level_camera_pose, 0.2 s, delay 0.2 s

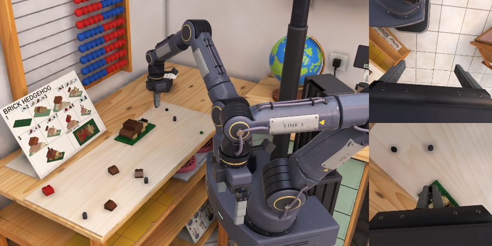R -112 905 1747, 0 100 0, 43 0 -90, 8. L 119 683 805, 0 100 0, 26 0 -97, 110. Base. Camera 1021, 1 50 87, 100 -1 0
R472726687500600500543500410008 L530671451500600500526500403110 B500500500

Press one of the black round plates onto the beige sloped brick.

R459726671500600500584500446000
